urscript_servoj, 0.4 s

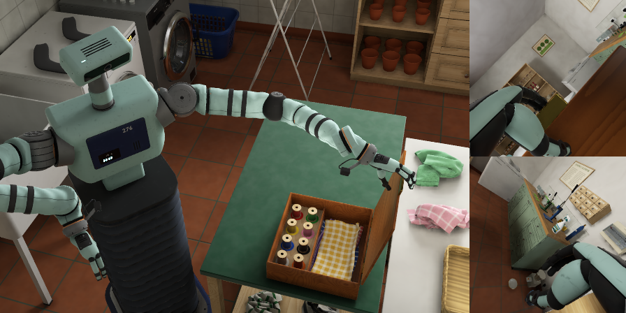R joints 115 81 -114 143 -159 73 -97, 411 -206 355, 21 1 -98, 98 0 21, 36, tips 13 15 105, 18 64 105, 3 63 105. L joints 49 71 -31 59 47 -45 56, 629 637 388, 45 28 -85, -71 -46 -53, 57, tips 12 -5 105, 17 -74 105, 4 -74 105. Torso joints 363. Base. Camera 1334 -252 1550, -64 33 -69, 50 86 -5
servoj([1.9995, 1.4162, -1.9984, 2.5001, -2.7689, 1.2823, -1.6956]) # right
rq_move(141) # right
set_thumb([0.013, 0.015, 0.105]) # right
set_index([0.018, 0.064, 0.105]) # right
set_middle([0.003, 0.063, 0.105]) # right
servoj([0.8603, 1.2431, -0.5398, 1.0323, 0.8143, -0.7810, 0.9708]) # left
rq_move(75) # left
set_thumb([0.012, -0.005, 0.105]) # left
set_index([0.017, -0.074, 0.105]) # left
set_middle([0.004, -0.074, 0.105]) # left
set_torso([0.363])
set_base([0.000, 0.000, 0.0000])

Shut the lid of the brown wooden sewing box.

servoj([0.8575, 1.2413, -0.5393, 1.0345, 0.8101, -0.7817, 0.9760]) # left
set_thumb([0.013, -0.005, 0.105]) # left
set_base([0.000, 0.000, -0.0003])
